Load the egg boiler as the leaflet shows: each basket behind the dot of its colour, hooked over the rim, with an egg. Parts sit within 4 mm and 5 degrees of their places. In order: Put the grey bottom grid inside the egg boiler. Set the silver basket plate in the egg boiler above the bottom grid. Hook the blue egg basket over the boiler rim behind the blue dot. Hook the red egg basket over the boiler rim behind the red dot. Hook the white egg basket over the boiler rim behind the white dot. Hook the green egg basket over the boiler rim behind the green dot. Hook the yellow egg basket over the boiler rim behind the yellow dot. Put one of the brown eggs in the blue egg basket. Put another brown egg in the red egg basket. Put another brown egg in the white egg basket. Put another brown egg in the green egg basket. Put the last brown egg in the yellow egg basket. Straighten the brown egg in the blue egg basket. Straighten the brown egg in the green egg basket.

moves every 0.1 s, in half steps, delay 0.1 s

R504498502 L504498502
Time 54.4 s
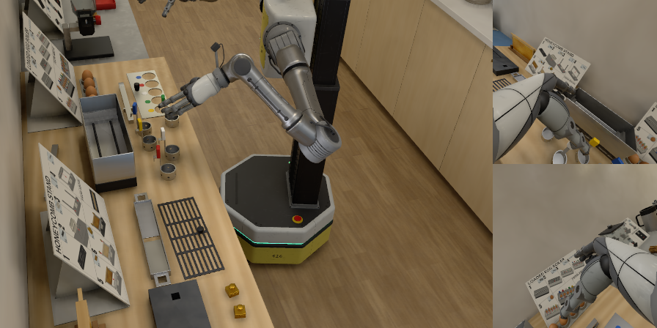C540 R427733744439535429421478557104t509490633i525612635m507613635r489613631e467687840 L458748616425556535540495592104t509510633i525388635m506387635r489387631e572764588

R504496502 L502494501
R502488501e500490500 L502486501e498488499
R501476503e498480499 L503476504e498476499
R503466504e498468499 L503466504e500466500
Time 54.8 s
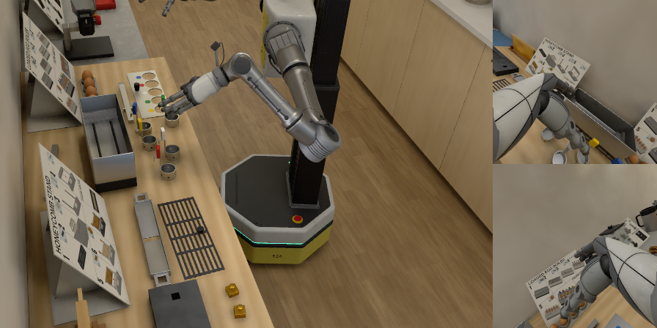C540 R427730744439535429421478557104t509490633i525612635m507613635r489613631e467685840 L458745615425556535540495592104t509510633i525388635m506387635r489387631e572761588

R503458504e500460500 L503456504e498458499
R504448502e504454502 L502446501e495452497
R504444502e504452502 L502444501e495450497
R504448502e502454501 L504448502e496450498
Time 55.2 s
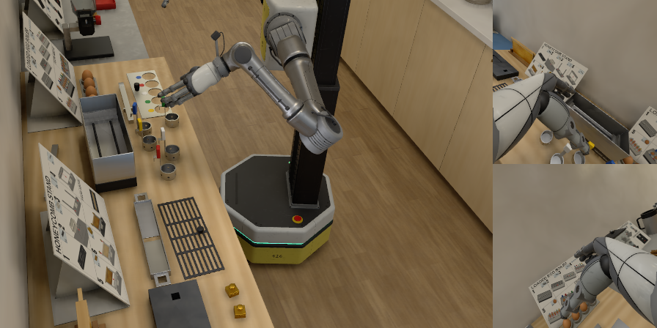C540 R427721744439535429421478557104t509490633i525612635m507613635r489613631e467675841 L458735615425556535539495592104t509510633i525388635m506387635r489387631e571752587

R501452503e500456500 L503452504e498454499
R501454503e500458500 L503454504e498456499
R501456503e498458499 L501456503e500458500
R504456502e498458499 L503456504e500456500
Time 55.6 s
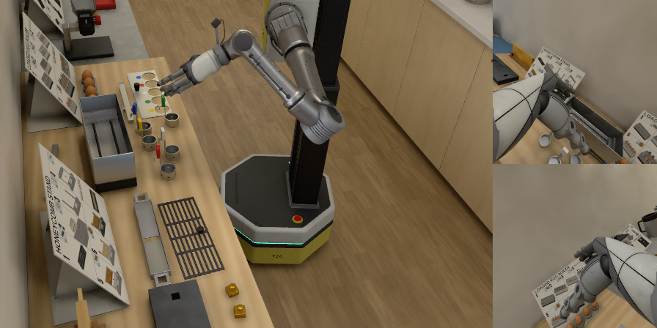C540 R427710744439535429421478557104t509490633i525612635m507613635r489613631e468666841 L458725615425556535540495592104t509510633i525388635m506387635r489387631e571743587

R504454502e498456499 L504452502e498454499
R504456502e498458499 L504454502e500456500
R503456504e498458499 L502454501e498456499
R503456504e500458500 L501454503e498456499
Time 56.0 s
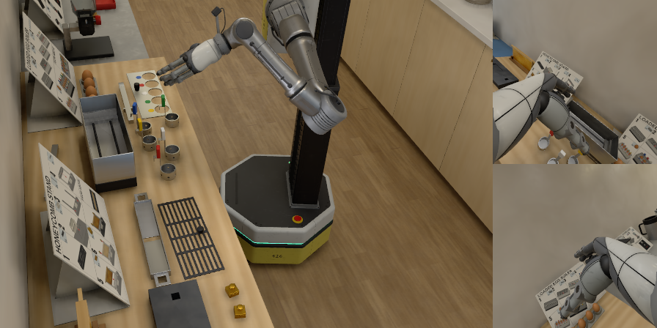C540 R427701744439535429421478557104t509490633i525612635m507613635r489613631e468657841 L458716615425556535540495592104t509510633i525388635m506387635r489387631e571734587

R501456503e498458499 L503456504e500456500
R502454501e498456499 L503454504e500456500
R504454502e498458499 L504454502e500456500
R504454502e500458500 L504454502e498456499
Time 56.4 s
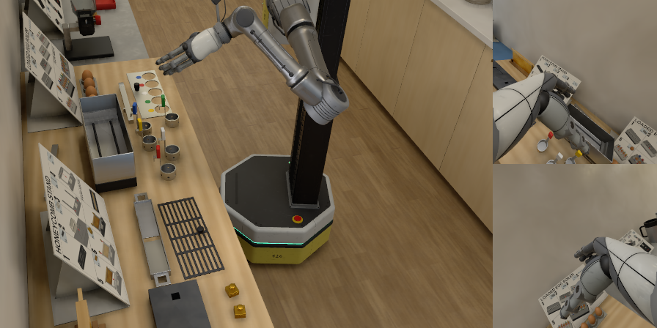C540 R427693744439535429421478557104t509490633i525612635m507613635r489613631e467648841 L458708615425556535540495592104t509510633i525388635m506387635r489387631e571725587

R503456504e500460500 L504456502e498456499
R503458504e498460499 L503456504e498458499
R503456504e498458499 L501454503e498456499
R503458504e496458498 L501458503e500458500
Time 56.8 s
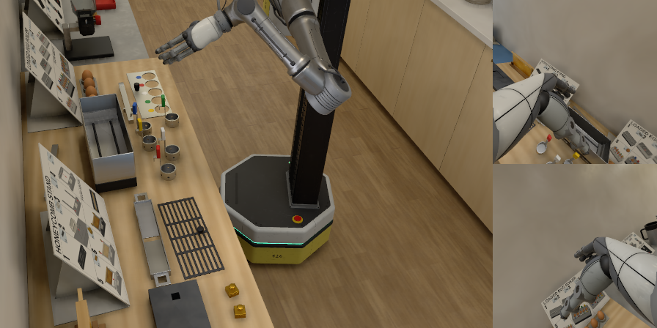C540 R427683744439535429421478557104t509490633i525612635m507613635r489613631e468639841 L458698615425556535540495592104t509510633i525388635m506387635r489387631e571716587

R504466502e493462496 L504464502e504462505
R504478502e493474496 L504476502e504474502
R504488502 L504488502
hold
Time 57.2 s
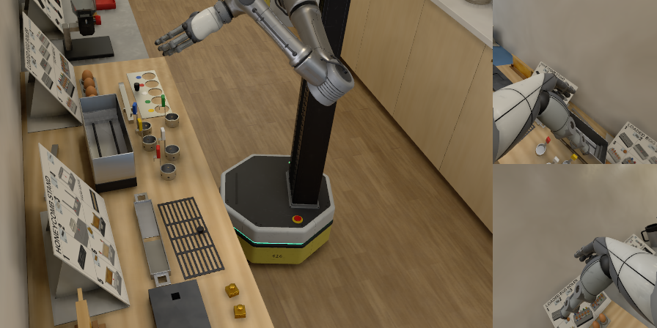C540 R427680744439535429421478557104t509490633i525612635m507613635r489613631e467633840 L458694615425556535540495592104t509510633i525388635m506387635r489387631e572710588

R501496503
hold
hold
L503496504
B500503501
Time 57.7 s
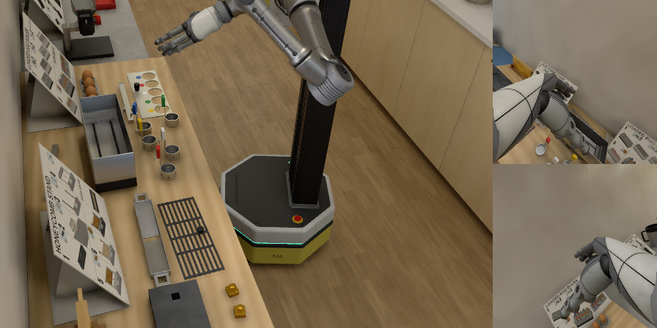C540 R427679744439535429421478557104t509490633i525612635m507613635r489613631e467633840 L458694615425556535540495592104t509510633i525388635m506387635r489387631e572710588

B500508503
B499515505
B498523507
B498531509
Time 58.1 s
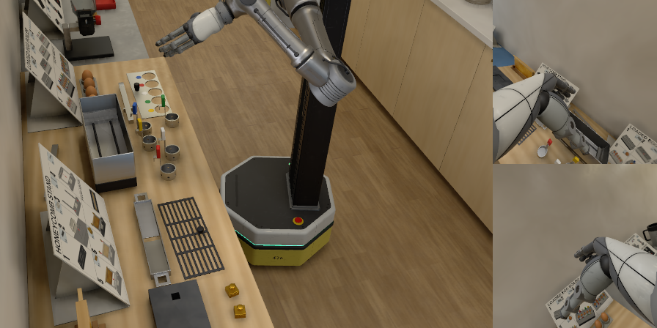C540 R427680736440535428420478556104t509490633i525612635m507613635r489613631e466633833 L460694608425556534538496592104t509510633i525388635m506387635r489387631e574710582

B498537512
B498542514
B497548516
B497553517
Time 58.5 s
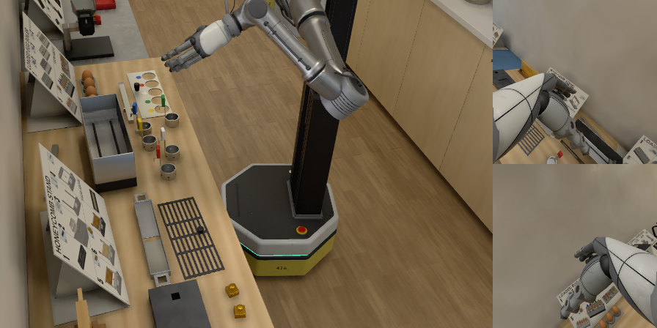C540 R428679715442535426418478553104t509490633i525612635m507613635r489613631e464633813 L466694588423556531535495594104t509510633i525388635m506387635r489387631e581710566

B496558518
B496561519
B495564521
B495566522
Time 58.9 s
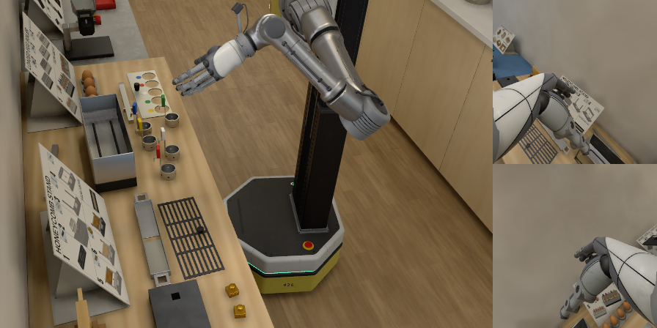C540 R433679678447535423415478548104t509490633i525612635m507613635r489613631e462633782 L478694554422556526529495596104t509510633i525388635m506387635r489387631e593710543

B495568522
B496568521
B496567521
B496566521
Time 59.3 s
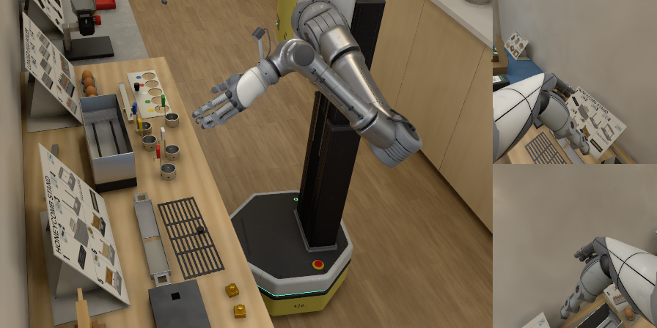C540 R439679642452535420412478543104t509490633i525612635m507613635r489613631e462633748 L492694521420556522523495597104t509510633i525388635m506387635r489387631e608710517

B496564521
B496562520
B496558519
B496553517
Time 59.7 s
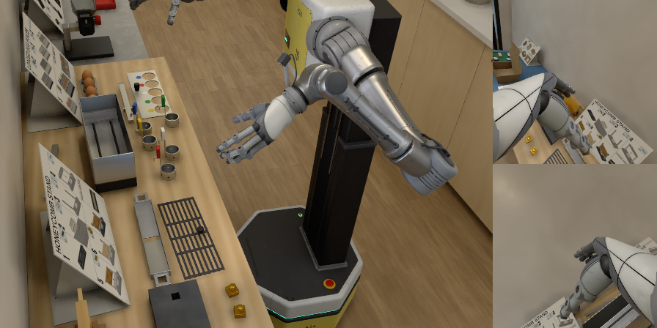C540 R447679610457535417410478538104t509490633i525612635m507613635r489613631e464633717 L507694492419556517517495598104t509510633i525388635m506387635r489387631e622710494

B497548515
B497542514
B498536512
B498530510
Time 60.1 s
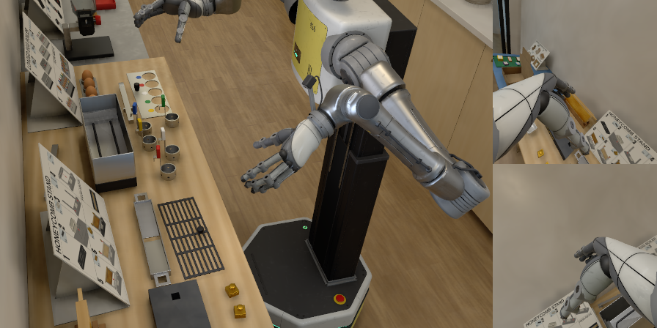C540 R453679591459535416409478535104t509490633i525612635m507613635r489613631e466633696 L517694476419556514514495599104t509510633i525388635m506387635r489387631e634710479

B499523507
B499516505
B500508503
hold
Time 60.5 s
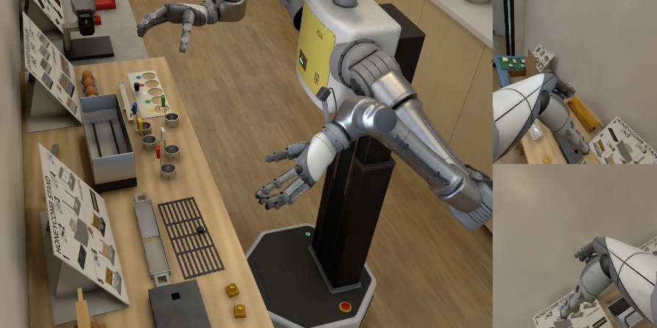C540 R456679582461535415408478533104t509490633i525612635m507613635r489613631e467633687 L521694467418556513512495599104t509510633i525388635m506387635r489387631e638710473

hold
hold
hold
hold
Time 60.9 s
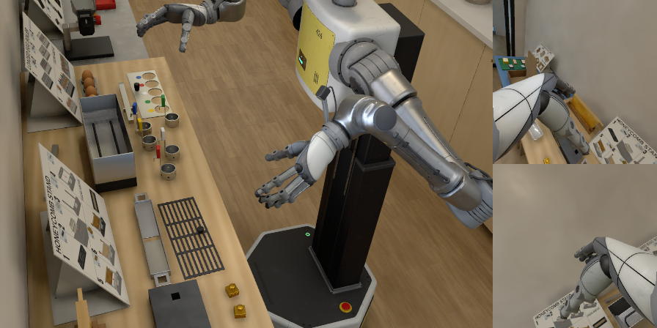C540 R455679583461535415408478533104t509490633i525612635m507613635r489613631e467633686 L521694468418556513512495599104t509510633i525388635m506387635r489387631e638710473

R503498500 E497501
E481505
E452514
E417524
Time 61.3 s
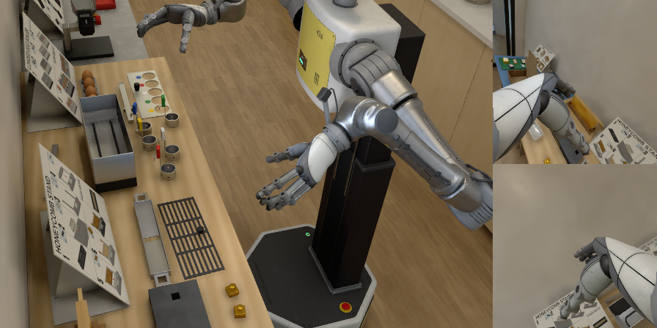C540 R455679583461535415408478533104t509490633i525612635m507613635r489613631e467633687 L521694468418556513512495599104t509510633i525388635m506387635r489387631e638710473

E386533
E366538
E359540
E368537
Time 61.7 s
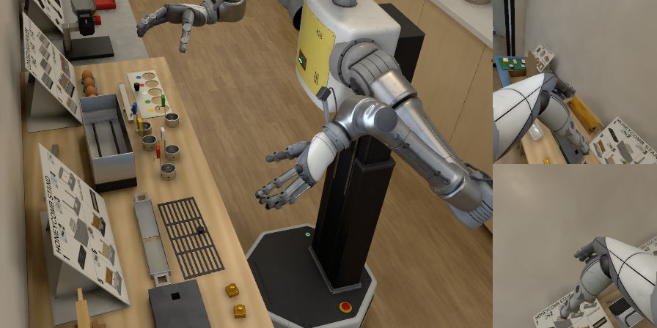C540 R455679583461535415408478533104t509490633i525612635m507613635r489613631e467633687 L521694468418556513512495599104t509510633i525388635m506387635r489387631e638710473

E391531
E426521
hold
hold
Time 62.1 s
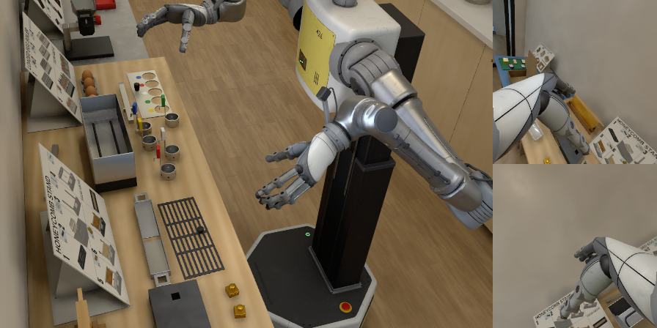C540 R455679583461535415408478533104t509490633i525612635m507613635r489613631e467633687 L521694468418556513512495599104t509510633i525388635m506387635r489387631e638710473

hold
hold
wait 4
Rr499489501
Rr499455493
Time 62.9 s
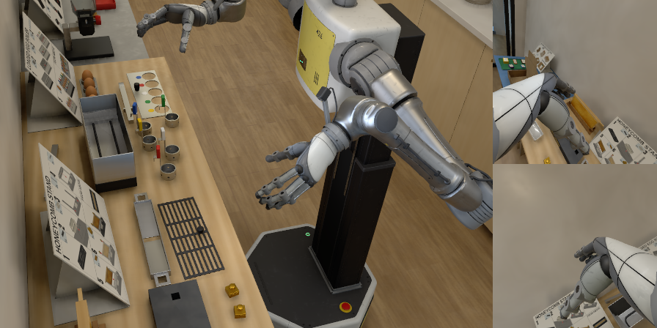C540 R455679583461535415408478533104t509490633i525612635m507613635r488604632e467633687 L521694468418556513512495599104t509510633i525388635m506387635r489387631e638710473

Ri501500500r500438468
Rr501449444
Rr502478452
Rr501496475
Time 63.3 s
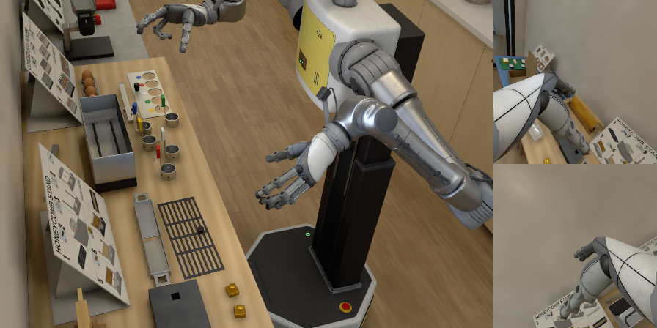C540 R455679583461535415408478533104t509490633i526612635m507613635r489543576e467633687 L521694468418556513512495599104t509510633i525388635m506387635r489387631e638710473

Rr500500492
hold
R503500504
R504508501501500496500
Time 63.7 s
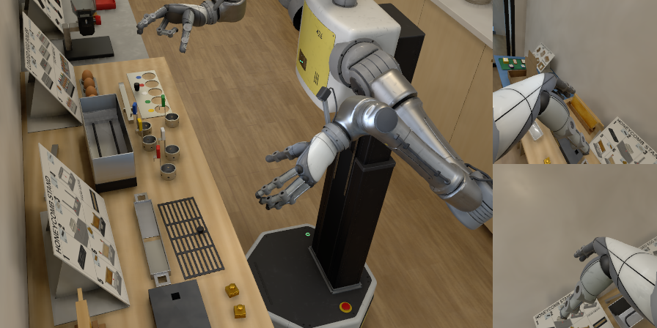C540 R456680583461535415408478533104t509490633i526612635m507613635r489543571e467633687 L521694468418556513512495599104t509510633i525388635m506387635r489387631e638710473

R506522499504498489500
R509538496506498480500
R515552495507496472500
R523566492510494466500e485530495
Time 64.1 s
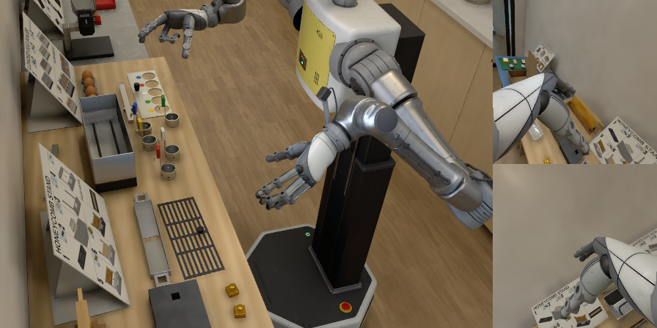C540 R458689581469544416405491530104t509490633i526612635m507613635r489543571e466636685 L521694468418556513512495599104t509510633i525388635m506387635r489387631e638710473

R533578490510492457500e481542496
R546584487510492447500e478546494
R560586484509492439500e478550492
R576582481505490432500e478558494
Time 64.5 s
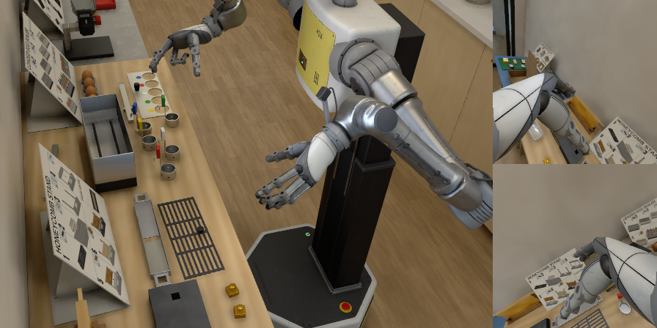C540 R469707578493557418407526526104t509490633i526612635m507613635r489543571e461645683 L521694468418556513512495599104t509510633i525388635m506387635r489387631e638710473

R591574476502490424500e478566494
R603558472496490415500
R612536466490492408500
R612506458485496403500
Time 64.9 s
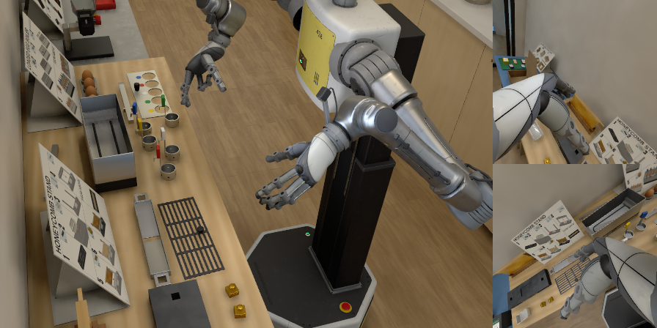C540 R492717571529547417438575520104t509490633i526612635m506613635r489543571e457659682 L521694468418556513512495599104t509510633i525388635m506387635r489387631e638710473

R602476448478500398500
R580446440471506392500e491604504 Le496500499
R547418436466514388500e497606507
R503396432464524387500e502614510
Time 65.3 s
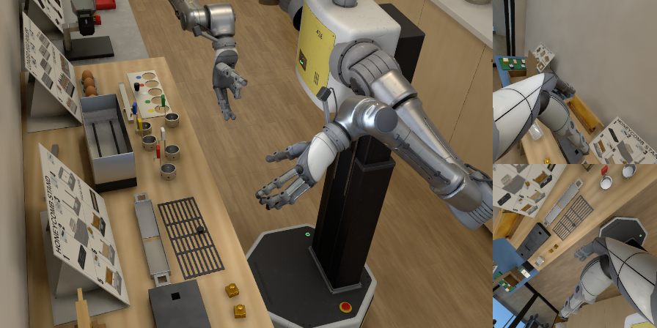C540 R506703557541501409509600505104t509490633i526612635m506613635r489543571e455677681 L521694468418556513512495599104t509510633i525388635m506387635r489387631e638711473

R457390435462534387500e509620504
R420398442463542385500e515620505
R403422450473544381500e518618497
R407450453483542379500e519604480
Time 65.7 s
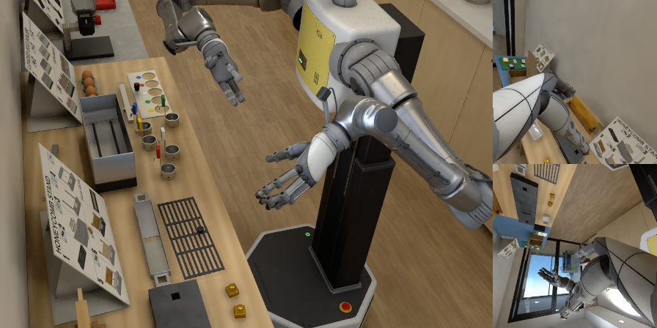C540 R491684546504466406569569478104t509490633i526612635m506613635r489543571e457698681 L521694468418556513512495599104t509510633i525388635m506387635r489387631e638711473

R423484452495536379500e518592466
R439520451507532380500
R447556449518532382500
R445588449525534389500e521570453
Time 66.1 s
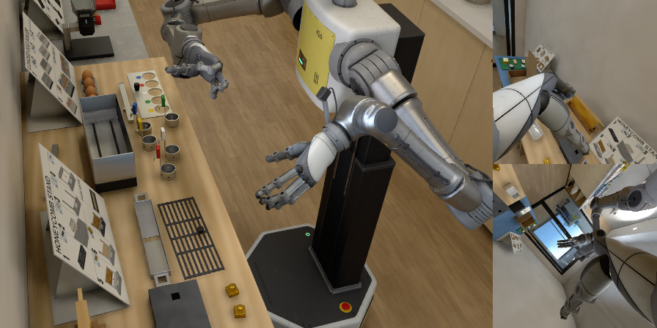C540 R473690533455495411589490456104t509490633i526612635m506613635r489543571e459712673 L521694468418556513512495599104t509510633i525388635m506387635r489387631e638711473

R438614453531538398500e525570450
R433640458541542406500e531572447
R437656469547544418500e532566443
R456666482553540427500e534562443
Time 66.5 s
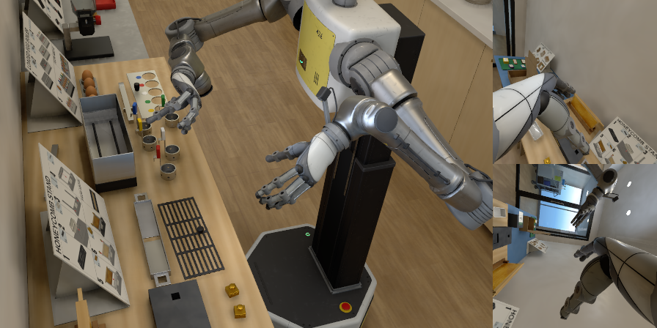C540 R460717526446545428560460430104t509490633i526612635m506613635r489543571e465725663 L521694468418556513512495599104t509510633i525388635m506387635r489387631e638710473

R481666496556534434500e536558444
R512656508558524440500e536550446
R538642517556514444500e535542450
R558622523551506449500e532536455
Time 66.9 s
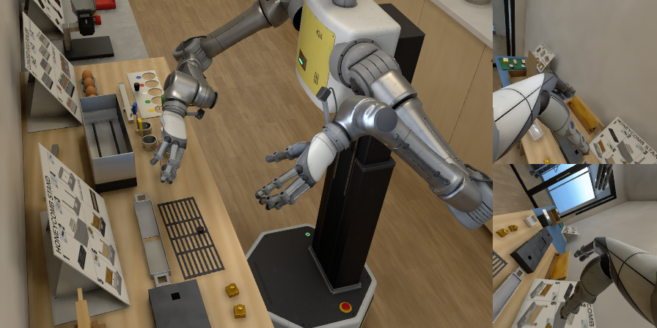C540 R461752528466587464530473408104t509490633i526612635m506613635r489543571e472736653 L521694468418556513512495599104t509510633i525388635m506387635r489387631e638710473

R566598526546500454500e529530460
R570578527541496459500e528526464
R566558526534492465500e524520467
R559544523527492472500e519514474
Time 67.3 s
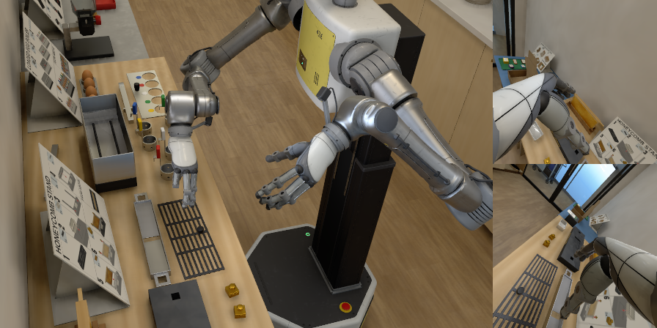C540 R478772534497600493528494404104t509490633i526612635m506613635r489543571e478743647 L521694468418556513512495599104t509510633i525388635m506387635r489387631e638710473

R547530519520492478500e514510479
R533516514515494485500e509506482
R520508510508496490500e506502487
hold
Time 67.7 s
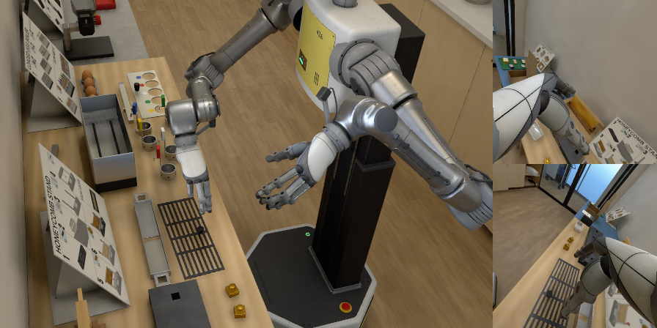C540 R484775537506600502531500405104t509490633i526612635m506613635r489543571e481745644 L521694468418556513512495599104t509510633i525388635m506387635r489387631e638710473

R503500504502500500500
hold
R502498502500500500500
Rt500503501i500498501m500499500
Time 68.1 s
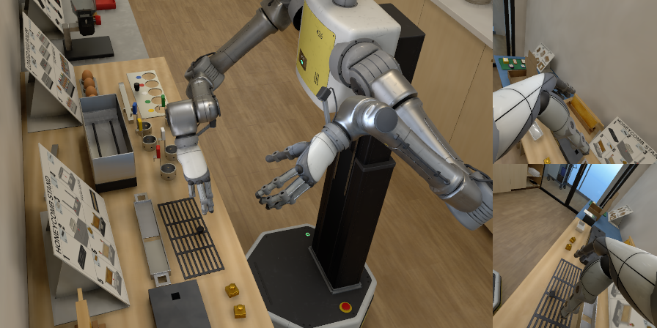C540 R484776537507600503531500405104t509490633i526612635m506613635r489543571e481744644 L521694468418556513512495599104t509510633i525388635m506387635r489387631e638710473

R501508504t501507501i500495501m500495500
R499524506t501510500i500491500m500492500
R498558509t502510500i500492499m500490500
R496590509t502509500m500490500
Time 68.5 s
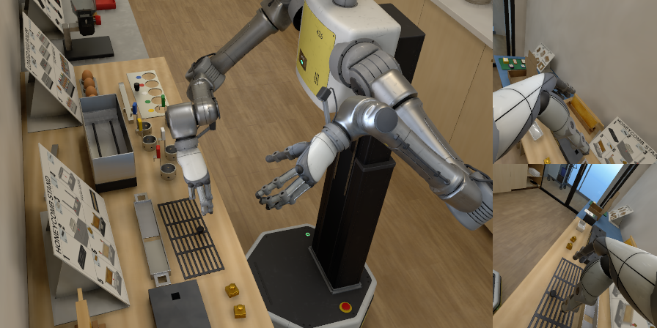C540 R484784538507600503531500405083t511502634i526601636m506603635r489543571e482746645 L521694468418556513512495599104t509510633i525388635m506387635r489387631e638710473

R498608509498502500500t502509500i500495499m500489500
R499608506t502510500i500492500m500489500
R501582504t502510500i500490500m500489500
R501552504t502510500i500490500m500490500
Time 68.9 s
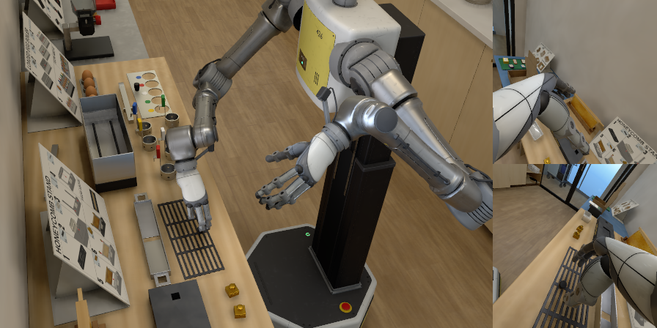C540 R483802538507600502530500405062t512513634i526593635m506590635r489543571e488752646 L521694468418556513512495599104t509510633i525388635m506387635r489387631e638710473

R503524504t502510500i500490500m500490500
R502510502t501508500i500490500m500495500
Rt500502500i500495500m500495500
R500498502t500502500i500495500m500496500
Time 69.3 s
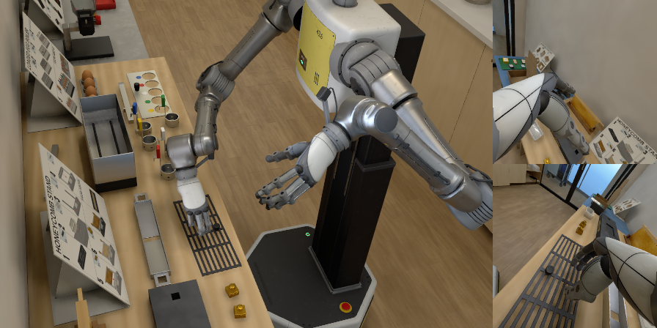C540 R484806538507600502530500405042t514522634i526581635m506580635r489543571e490753646 L521694468418556513512495599104t509510633i525388635m506387635r489387631e638710473

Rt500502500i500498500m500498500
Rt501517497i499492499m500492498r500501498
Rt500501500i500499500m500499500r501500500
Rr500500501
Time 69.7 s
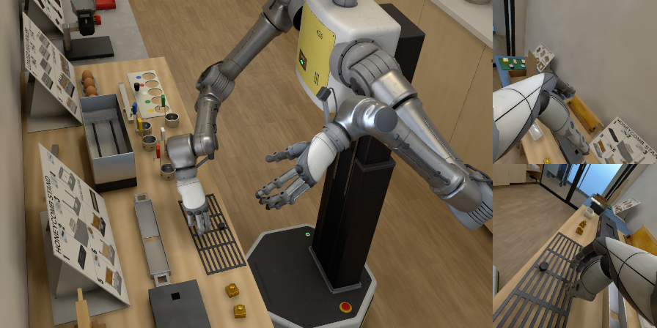C540 R483806538507600502530500405027t516532633i525575635m506574634r489544570e490753646 L521694468418556513512495599104t509510633i525388635m506387635r489387631e638710473

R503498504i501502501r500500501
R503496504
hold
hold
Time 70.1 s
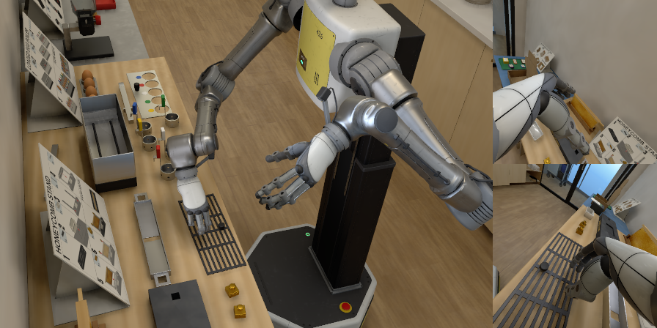C540 R484806538507600502530500405037t514524634i526577636m506577635r489544571e490753646 L521694468418556513512495599104t509510633i525388635m506387635r489387631e638710473

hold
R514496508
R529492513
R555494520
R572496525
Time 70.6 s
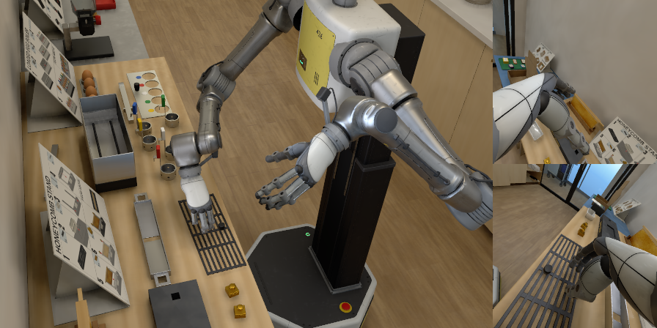C540 R489805540507600502530500405037t514524634i526577636m506577635r489544571e492756649 L521694468418556513512495599104t509510633i525388635m506387635r489387631e638710473

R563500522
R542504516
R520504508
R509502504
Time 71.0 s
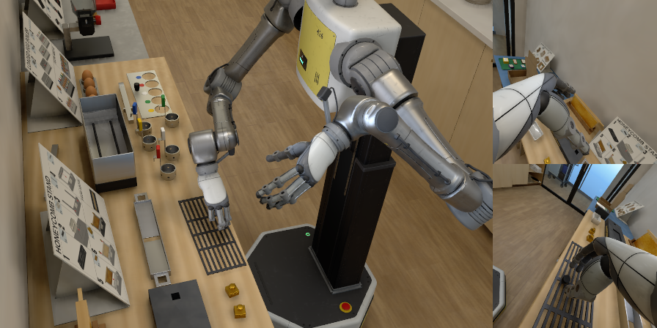C540 R499805544507600502530500405037t514524634i526577636m506577635r489544571e496760653 L521694468418556513512495599104t509510633i525388635m506387635r489387631e638710473

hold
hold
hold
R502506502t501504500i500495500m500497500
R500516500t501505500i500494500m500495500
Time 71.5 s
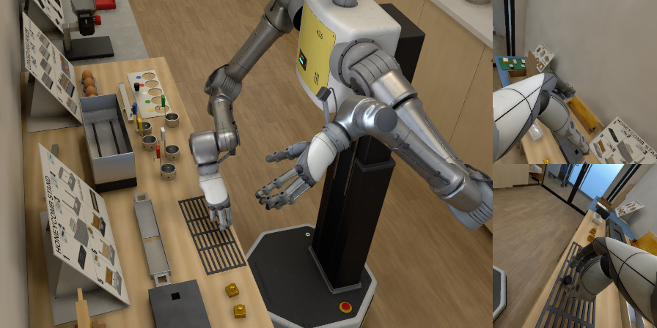C540 R499806544507600502530500405035t514525634i526576636m506577635r489544571e496760653 L521694468418556513512495599104t509510633i525388635m506387635r489387631e638710473

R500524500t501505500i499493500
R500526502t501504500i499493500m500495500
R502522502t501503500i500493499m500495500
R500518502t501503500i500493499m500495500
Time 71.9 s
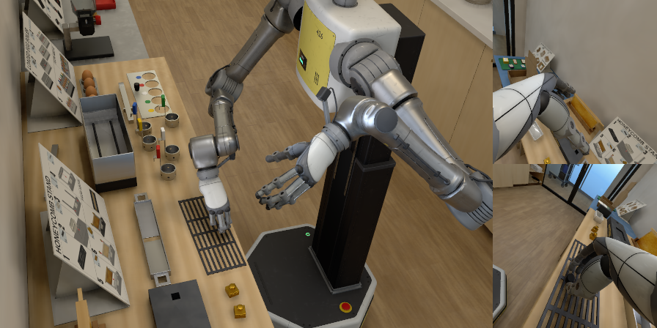C540 R499811543507600502530500405022t515530634i525568636m506571635r489544571e497761652 L521694468418556513512495599104t509510633i525388635m506387635r489387631e638710473

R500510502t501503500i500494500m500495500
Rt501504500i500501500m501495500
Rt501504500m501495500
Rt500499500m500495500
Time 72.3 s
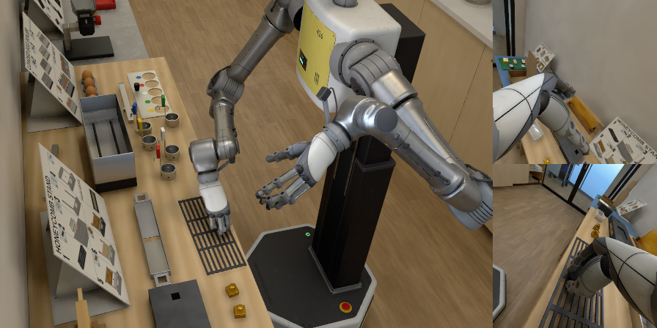C540 R499813543507600502530500405015t516534634i526565635m507564635r489544571e498761652 L521694468418556513512495599104t509510633i525388635m506387635r489387631e638710473

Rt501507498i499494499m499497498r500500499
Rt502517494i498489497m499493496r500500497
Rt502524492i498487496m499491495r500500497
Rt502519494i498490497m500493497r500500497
